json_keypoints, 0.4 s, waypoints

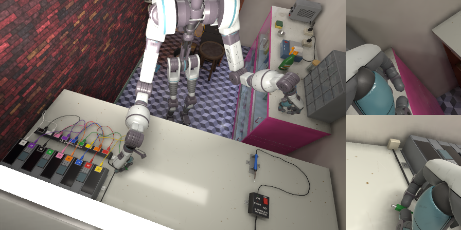R 712 -563 28, 10 4 -99, 35 -94 0, 0, tips 24 46 133, 29 70 136, 9 56 79. L 621 483 201, 0 1 -100, -50 -87 -1, 3, tips 24 -41 133, 27 -75 135, 9 -55 93. Base. Camera 1003 -386 1102, -48 15 -86, 22 97 5
{"right": {"points": [700.5, -567.3, 147.1, 708.8, -553.5, 27.7, 715.7, -572.2, 27.7], "thumb": [24.2, 46.3, 132.8], "index": [28.6, 69.9, 135.6], "middle": [8.8, 55.6, 79.1]}, "left": {"points": [621.0, 481.9, 320.6, 615.3, 473.2, 200.5, 626.6, 492.9, 200.7], "thumb": [24.3, -41.5, 132.9], "index": [26.8, -74.6, 135.4], "middle": [8.8, -54.7, 92.8]}, "base": [0.0, 0.0, 0.000]}

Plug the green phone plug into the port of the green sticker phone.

{"right": {"points": [598.1, -627.7, 226.7, 606.6, -614.0, 107.4, 613.2, -632.9, 107.3], "thumb": [25.9, 56.5, 128.0], "index": [29.7, 59.3, 129.8], "middle": [8.8, 55.7, 79.1]}, "left": {"points": [621.0, 481.9, 320.6, 615.3, 473.3, 200.5, 626.5, 492.9, 200.7], "thumb": [24.3, -41.9, 133.6], "index": [26.6, -74.8, 135.9], "middle": [8.8, -54.7, 93.6]}, "base": [-0.1, -0.1, 0.000]}
